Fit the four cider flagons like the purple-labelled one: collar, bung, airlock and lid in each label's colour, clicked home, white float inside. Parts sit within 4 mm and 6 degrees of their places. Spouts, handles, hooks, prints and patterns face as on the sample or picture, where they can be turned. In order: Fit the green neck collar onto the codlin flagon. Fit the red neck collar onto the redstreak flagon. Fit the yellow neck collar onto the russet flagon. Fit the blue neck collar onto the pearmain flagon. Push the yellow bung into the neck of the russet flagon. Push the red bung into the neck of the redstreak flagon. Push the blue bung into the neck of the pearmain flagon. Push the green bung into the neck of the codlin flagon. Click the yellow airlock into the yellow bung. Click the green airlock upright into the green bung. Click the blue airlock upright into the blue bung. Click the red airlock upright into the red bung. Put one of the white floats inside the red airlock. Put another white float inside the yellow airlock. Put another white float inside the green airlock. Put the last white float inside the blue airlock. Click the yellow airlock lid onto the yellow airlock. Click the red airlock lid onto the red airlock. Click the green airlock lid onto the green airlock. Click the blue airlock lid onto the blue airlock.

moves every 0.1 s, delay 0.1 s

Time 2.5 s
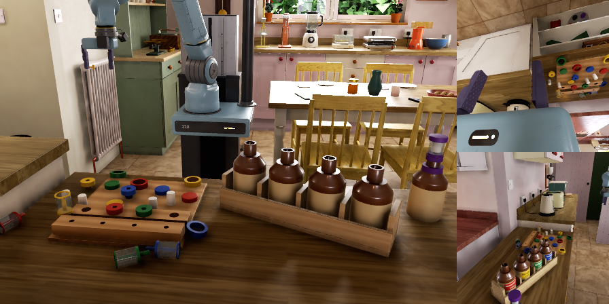C520 R406546570500600499599499488072e454465628

hold
B503500502
B513500507
B525500514
B537500521
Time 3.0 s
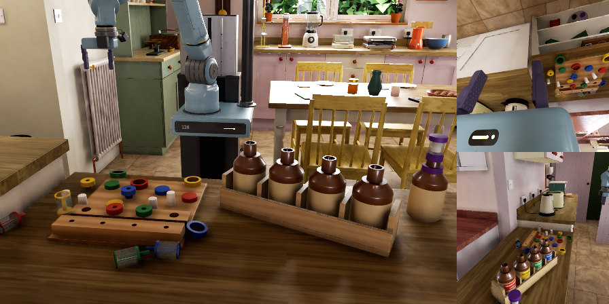C520 R407546566500600499599499490072e455465625

B546499526
B554497530
B558496533
B561495535
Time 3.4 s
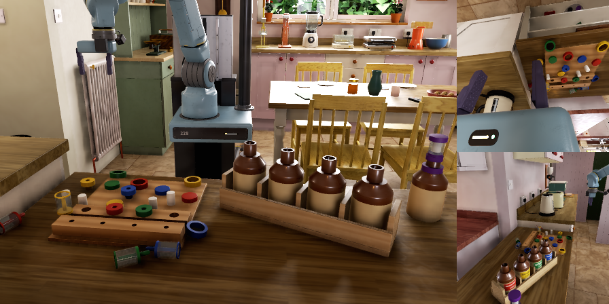C520 R413546539501600499600499498072e456465605

B559494534
B555492532
B549491529
B541493524
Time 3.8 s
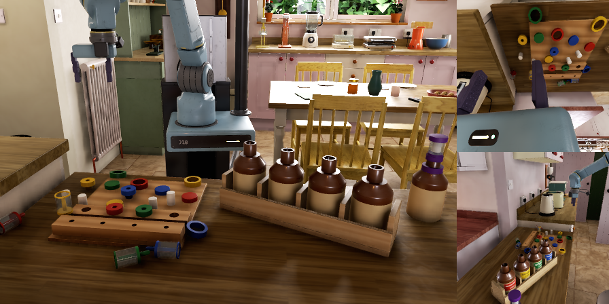C520 R422546508501600499600499508072e458465577

B531494518
B519495512
hold
hold
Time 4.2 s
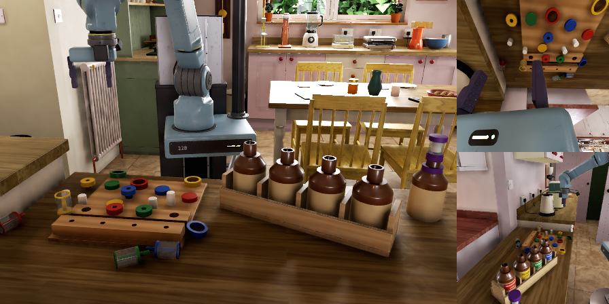C520 R426546493501600499599499513072e459465562

hold
hold
hold
hold
R498507499499497500483
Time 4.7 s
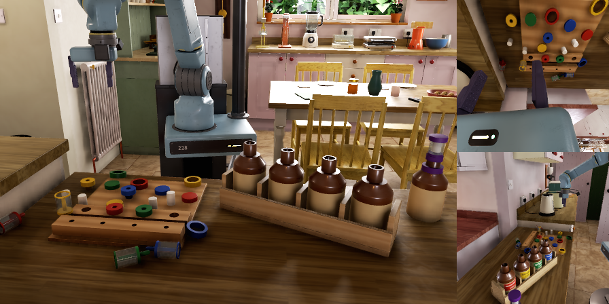C520 R426546494501600499599499513072e459465562

R496516498499492500500
R492529497499485502500
R489539497498479504500
R489540499499475508500
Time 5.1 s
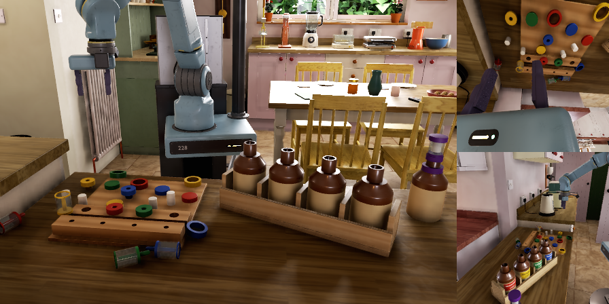C520 R424553493499600498597501525055e457466559

R489537501500473512500
R492530502501473514500
R492526504502473515500
R493522504502474516500
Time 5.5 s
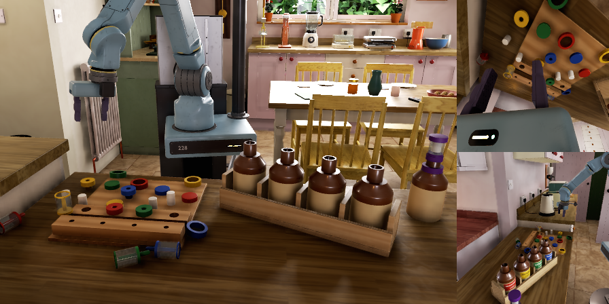C520 R420569493485599495578515561055e456469553

R494519504503474516500
R495517505503474516500
R495515505503474515500
R496513504503475514500
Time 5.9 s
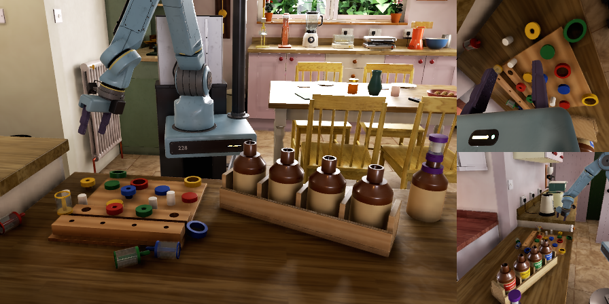C520 R417578495464593489543527586055e461471549

R497512504503477513500
R498510504502480511500
R499508503502483508500
R499506503502485507500
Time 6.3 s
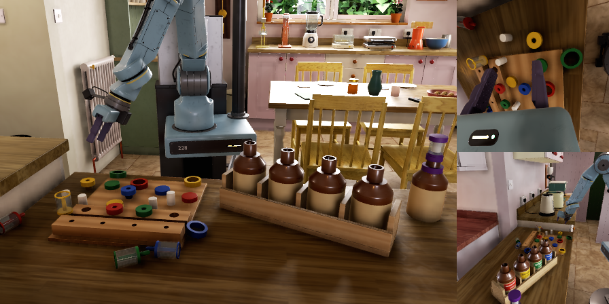C520 R415584497452585478504527596055e475475541

R498505503501486507500e547529475
R499506502501482509500e542534474
R497509504501476511500e532535474
R499510504501473511500e521536474
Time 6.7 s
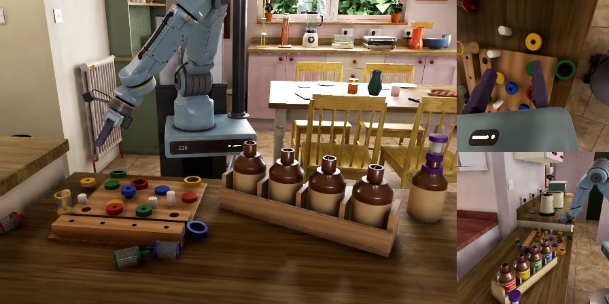C520 R415587498450580468478524595055e495487530

R499509505501471511500e511535474
R500510505501471510500e499531474
R501510505501471509500e487526476
R501510505500471508500
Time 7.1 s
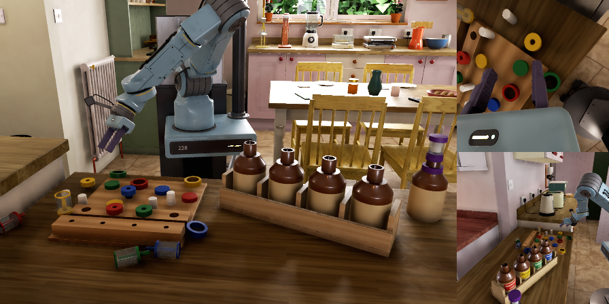C520 R414591500455573448437515576055e500502519

R502510506500470506500
R503510507500469505500
R504510507500469505500
R503512507500472504500
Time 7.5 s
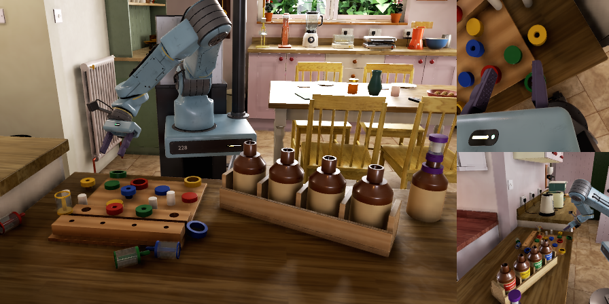C520 R415595503473569433409505541055e486509510

R503514506500478503500
R502512503500485501500
R501510501500493500500
R500507501500498500500
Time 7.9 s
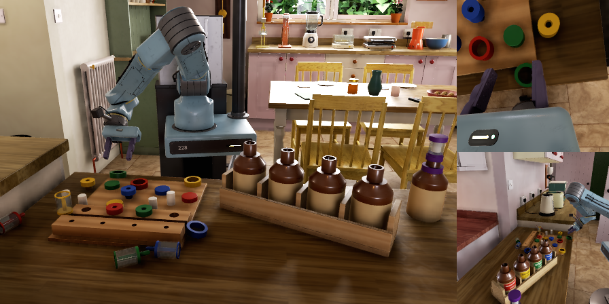C520 R416600505493568427400499509055e471514506

hold
R500500500
hold
hold
R499502500
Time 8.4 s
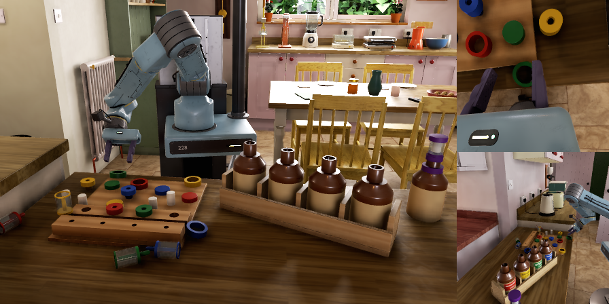C520 R416602506494568427400499507055e469516506

R499505501
R498511502
R498516503e491517493
R498517502e492518493
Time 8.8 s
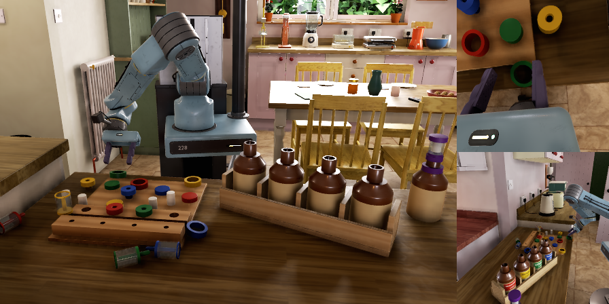C520 R416605506494568427400499507055e467518505

R499517501e492515494
R499512500
R500507500500500500488
R501503501
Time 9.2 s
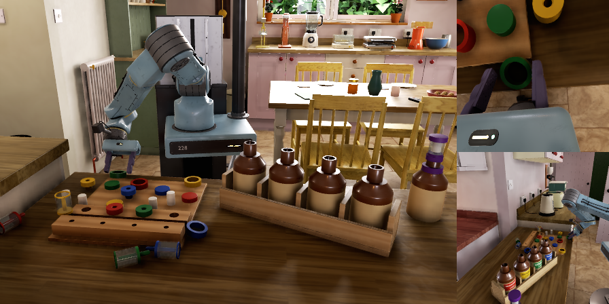C520 R415612507494568427400499507055e464525502

hold
R501501500
hold
hold
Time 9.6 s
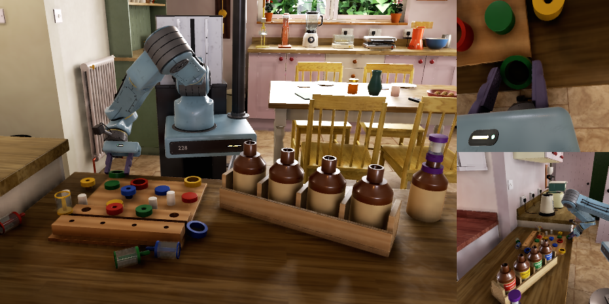C520 R415612507494568427400499507046e464525502

R501496500500499500496
R502491499
R505482497
R510474494501500500500
R520468489502498500500
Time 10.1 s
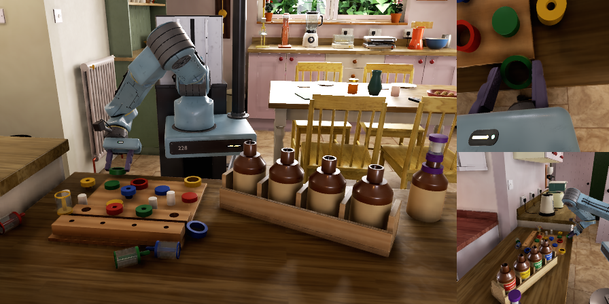C520 R416608506495568427400499506046e466521503

R528467485
R532466482502497500500
R535466480502497500500
R536467480502497500500e559478533
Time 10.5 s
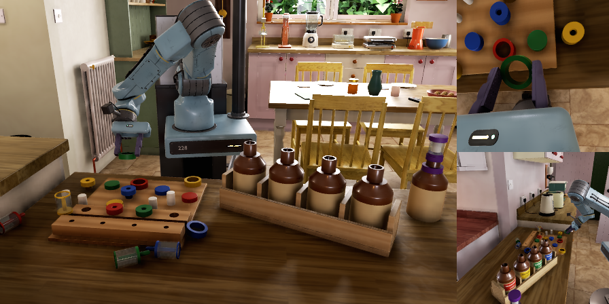C520 R427594500497570429400499503046e488508511

R538468480502497501500
R538471480502497501500
R539472480502496500500
R541474481502496500500
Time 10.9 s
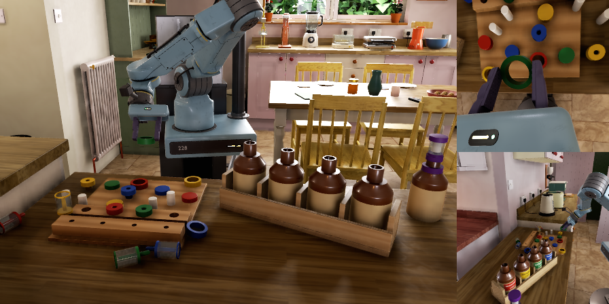C520 R444580491500572431400498498046e512499527

R542475481502496500500e537493538
R544478481502496500500
R545481481502496500500
R545484482502496500500
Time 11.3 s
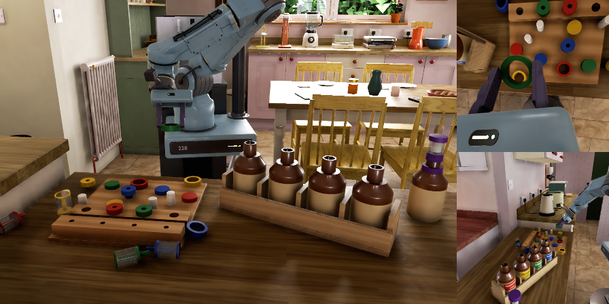C520 R463569483505575434400499492046e528495544

R547487482502496500500e522503526
R549490483503496500500e522506523
R550494484503496501500
R549498485502496500500
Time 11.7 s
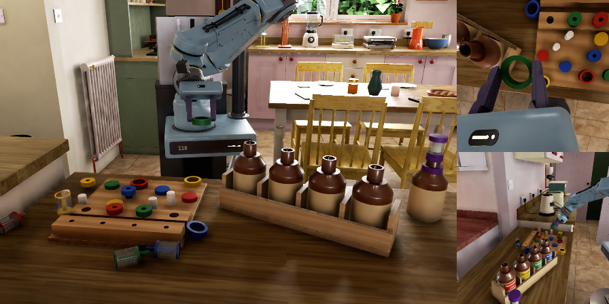C520 R484563475508577437401500486046e538496556

R551502485502495500500
R550506487503495500500e516513510
R549510489503496500500
R548514490502496501500
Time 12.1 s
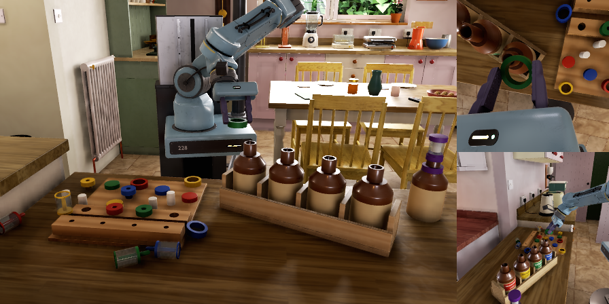C520 R506563468512580441402500480046e545500562

R542515491502496500500
R532512493502497500500
R520507496501498500500
R510503499
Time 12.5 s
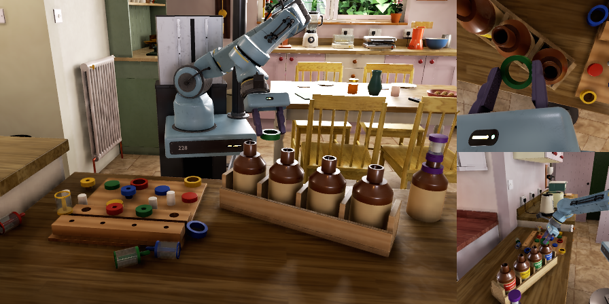C520 R523569465515582444403500475046e550506564

Re502504500
hold
hold
hold
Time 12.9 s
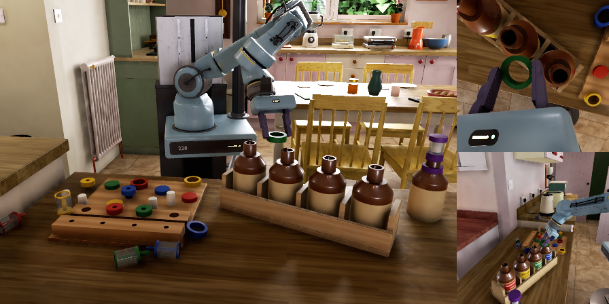C520 R527570464515582445404500474046e551508564

hold
R501500496
R503500492
R507501485499500500500
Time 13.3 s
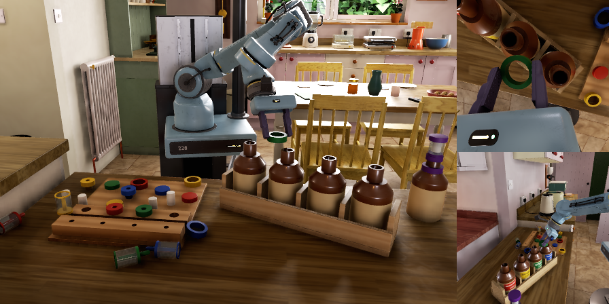C520 R527570463515582445404500474046e551508563

R509501480
R510502479499500500500
R508502482
R505503488
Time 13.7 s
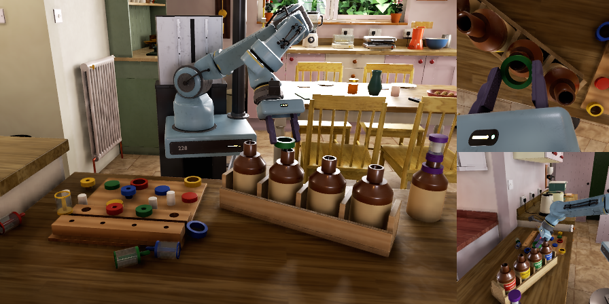C520 R531570455515581444403500474046e551511558

R502505494
R501507498
R501509500
R500512500
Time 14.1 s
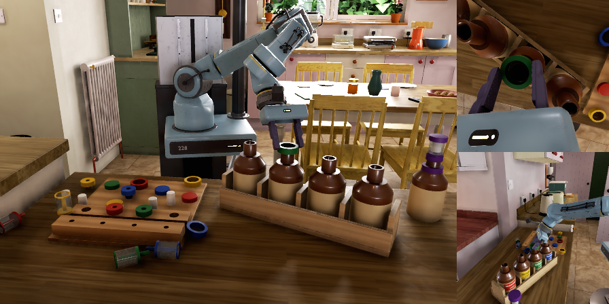C520 R532573452515581444404500474046e551513556

R500514500e504510497
R500513500e505510498
R500511500
R499507500
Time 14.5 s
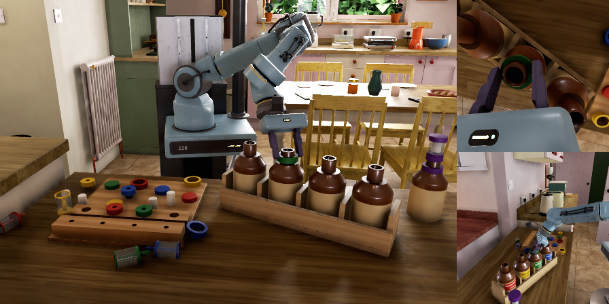C520 R532579452515581444404500474046e552517555

R499504500
R500504501
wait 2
R500503500
R500502500500499501510
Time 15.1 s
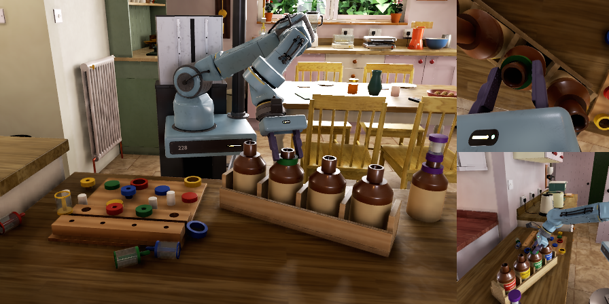C520 R532579452516581443403501474046e552517554

R499500500500499501509
R499499500
R499497500
R498495501
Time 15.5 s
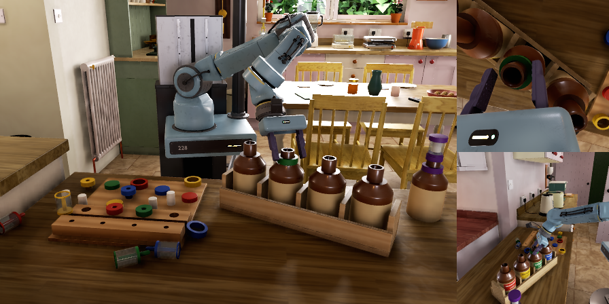C520 R531579452516581443404500473055e552517554

R497489503
R495483506
R488480510500502500500
R479481512500504500500
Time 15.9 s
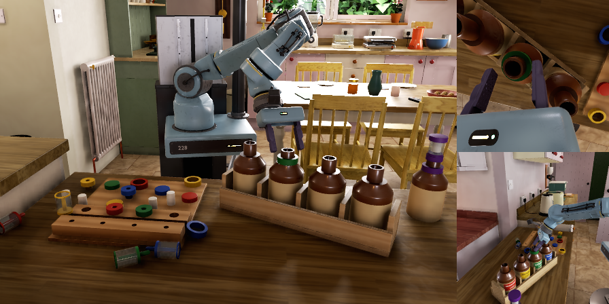C520 R529573454515581443404500474055e551513556

R467485515500505500500e494487505
R455490517501507500500e492487502
R450496518501508500500e491488498
R449500517500508500497e490490494
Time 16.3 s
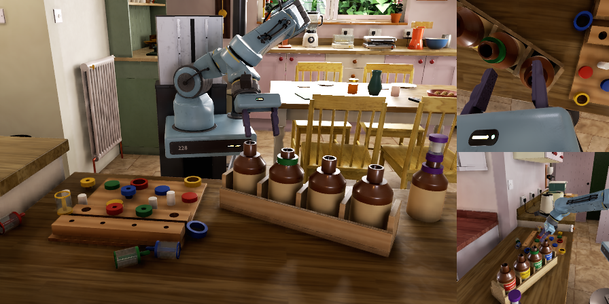C520 R516568460511581442402500481055e548507558

R449503517500508500497e490493491
R449507518501509500500e490496487
R450511518501509500500e489498483
R451514517500508500500e488500480
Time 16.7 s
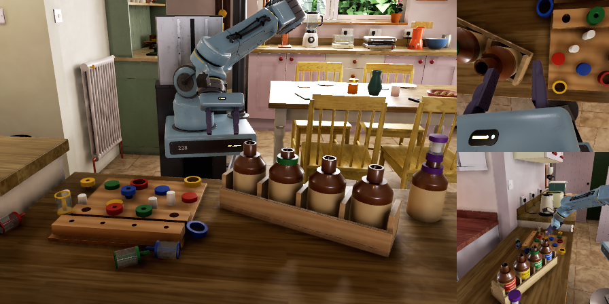C520 R493569468504581442400500494052e544503555

R451517517500508500500e486503476
R453520516501508500500e485506473
R454523516501507500500e482509469
R454525516500507500500e480512466
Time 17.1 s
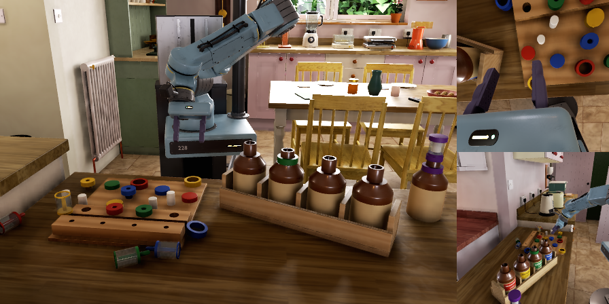C520 R469578477496582442400500507052e537504544

R455527516500507500500e478515464
R457529516500507500500e475517463
R457532515501507500500e472521461
R460532514501507500500e470523463
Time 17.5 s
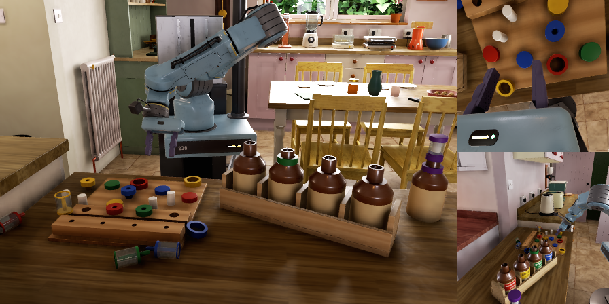C520 R452589483491582443401500516052e527511529

R465532513500506500500e471525467
R473529510500504500500
R485522506500502500500
R493513502500501500500
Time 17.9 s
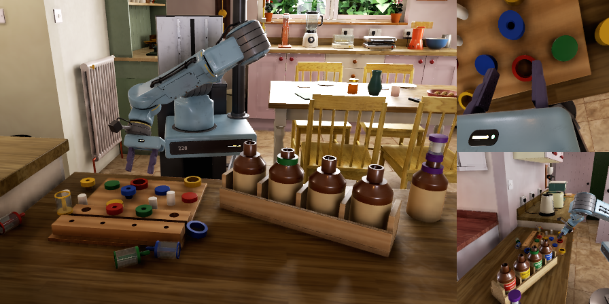C520 R436602488486582444403500525052e515521514

R499506501
R500502500
R500500500
hold
R500500500
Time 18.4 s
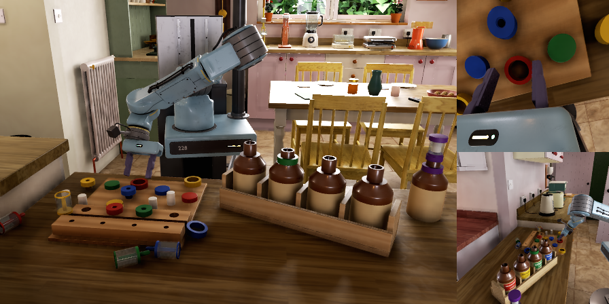C520 R435606489485582445403500526052e512524512

R501503500
R501507500
R501511501
R501513501
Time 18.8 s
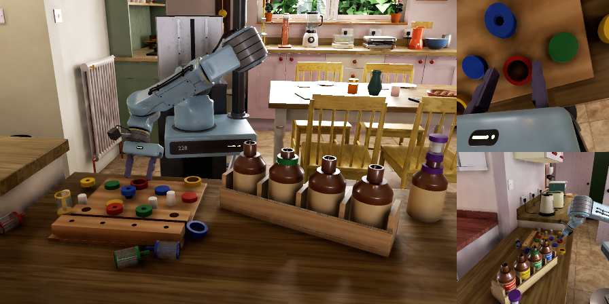C520 R435608489485582445403500526052e512525511

R501510500
R501506500500500500492
hold
R501501500
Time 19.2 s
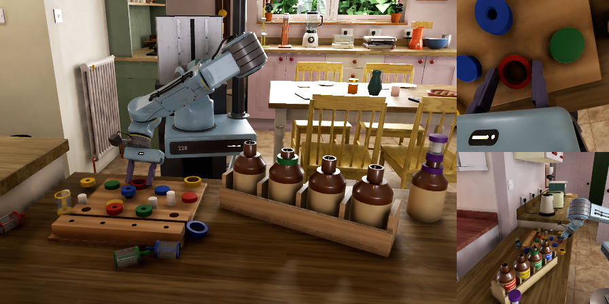C520 R435612489485582445403500526050e512529510

R501500499
R502500499
R501500499500500500496
hold
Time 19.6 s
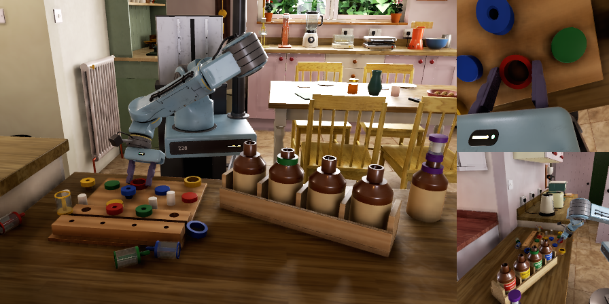C520 R436612489485582445403500526046e513529510

hold
R500496500
R501491500
R505482499500499500500e508488509
R510476496
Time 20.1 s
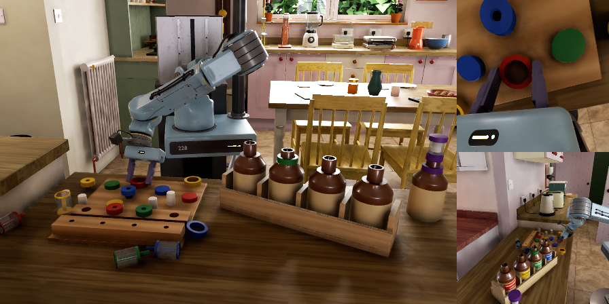C520 R436610489485582445403500526046e513527511

R520471492500497500500
R529469488500495500500
R536468486500495500500
R538469485500495500500e529478536
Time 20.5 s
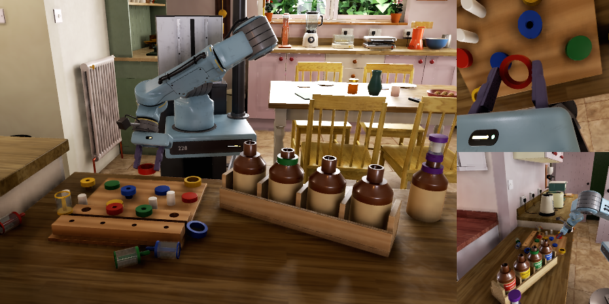C520 R444598485488582444402500521046e521517520

R540470485500494500500e527481536
R541471484500494500500e523482535
R541473483500494500500e520484534
R542475483500494500500e517487532
